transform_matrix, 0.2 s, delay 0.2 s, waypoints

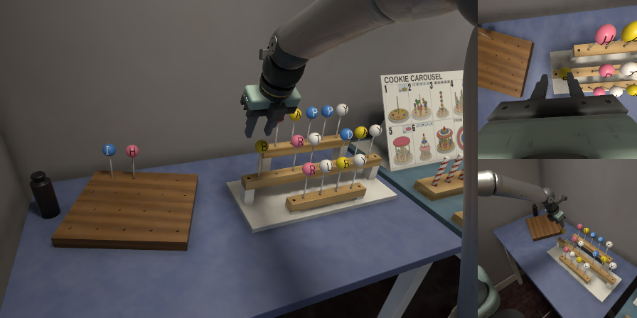R 613 -32 229, 39 1 -92, -1 -100 -1, 38. Base. Camera 45 266 543, 78 -35 -52, -37 -93 6
matrix: 0.921 -0.014 0.390 0.613 -0.018 -1.000 0.005 -0.032 0.390 -0.012 -0.921 0.229; gripper: 0.038
base: 0.000 0.000 0.000

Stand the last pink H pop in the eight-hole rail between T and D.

matrix: 0.921 -0.013 0.389 0.658 -0.014 -1.000 -0.001 0.058 0.389 -0.005 -0.921 0.225; gripper: 0.045
